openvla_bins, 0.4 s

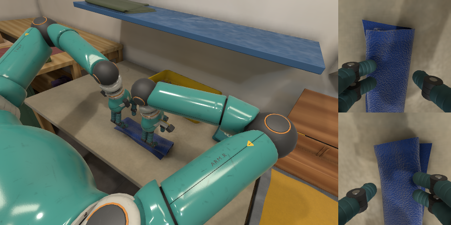R -42 84 639, 9 58 81, -56 70 -44, 42, tips 0 -30 146, 12 30 147, -12 29 147. L -163 23 694, 9 59 80, 55 -70 45, 42, tips 0 30 145, 12 -29 147, -12 -29 147. Base. Camera 1342, 10 -77 -62

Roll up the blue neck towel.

140 120 143 82 106 148 86 128 128 128 128 128 128 128 128 128 139 120 144 85 105 149 85 128 128 128 128 128 128 128 128 128 128 128 128
